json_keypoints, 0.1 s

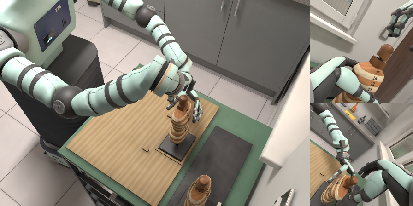R 637 -131 348, 0 0 -100, 38 93 0, 47, tips 12 9 105, 20 69 105, 5 69 105. L 646 -106 224, -10 -97 -21, -99 10 0, 81, tips 13 8 104, 21 -87 105, 6 -86 105. Base. Camera 765 -590 983, -23 52 -82, 92 40 -1
{"right": {"points": [637.8, -131.3, 468.5, 624.6, -161.9, 348.4, 650.0, -99.6, 348.6], "thumb": [12.4, 9.4, 104.6], "index": [19.8, 69.3, 105.4], "middle": [5.3, 69.3, 105.3]}, "left": {"points": [658.4, 10.5, 248.7, 596.3, -101.1, 223.6, 696.4, -111.4, 223.5], "thumb": [12.6, 7.8, 104.1], "index": [20.5, -86.8, 105.1], "middle": [5.7, -86.2, 104.9]}, "base": [0.0, 0.0, 0.000]}

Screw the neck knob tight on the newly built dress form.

{"right": {"points": [643.7, -120.9, 467.5, 635.6, -153.5, 347.4, 651.9, -87.5, 347.6], "thumb": [12.5, 9.1, 104.6], "index": [19.9, 69.5, 105.4], "middle": [5.7, 70.0, 105.3]}, "left": {"points": [658.4, 10.4, 248.6, 596.3, -101.1, 223.5, 696.4, -111.5, 223.4], "thumb": [12.6, 7.8, 104.2], "index": [20.4, -86.8, 105.3], "middle": [5.7, -86.5, 104.9]}}
